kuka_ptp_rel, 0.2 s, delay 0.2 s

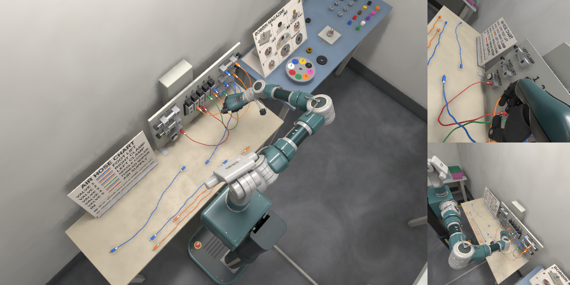R joints 27 101 -58 100 158 -42 -105, 402 -403 233, 23 11 -97, 47 86 21, 10, tips 18 30 106, 18 65 108, 7 43 74, -10 40 66, -22 39 60. Torso joints 783. Base. Camera -30 269 1702, 23 -31 -92, -73 -68 4

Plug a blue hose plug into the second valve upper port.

PTP_REL {A1 -2.53, A2 -3.99, A3 -2.73, A4 3.69, A5 2.35, A6 10.21, A7 6.25}
GRIP(9.8)
